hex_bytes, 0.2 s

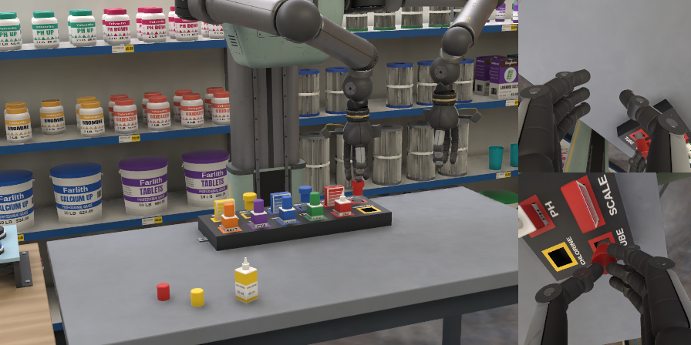R 247 501 1871, 1 100 -1, -3 1 100, 2, tips 0 -11 142, 23 12 146, 0 9 144, -23 12 146. L 471 468 1890, 0 100 -1, -43 -1 -90, 36, tips 0 28 145, 23 -26 147, 0 -26 147, -23 -25 147. Base. Camera 608, -1 25 97, 100 3 0

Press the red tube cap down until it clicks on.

7FC7FC819800800800FFF8008927C78007B37E58007C17E28007B57E5800800800800800800B7D800800800800800800800800800800800800800800800
